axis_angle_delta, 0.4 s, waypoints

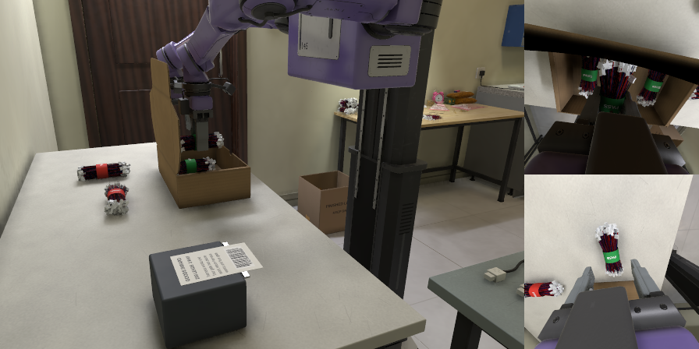R 415 -353 103, 0 0 -100, -99 -13 0, 68. L 410 -76 118, 0 0 -100, 0 -100 0, 39. Base. Camera 638 886 379, -36 -87 -33, -92 38 0

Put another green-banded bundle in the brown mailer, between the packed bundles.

right position: 0.0 0.1 -7.4; rotation: -0.25 -0.38 0.89 0.6; gripper: 6.0
left position: 0.0 0.1 -7.8; rotation: 0.63 -0.77 -0.07 0.7; gripper: 3.3
base: 0.0 0.0 0.0
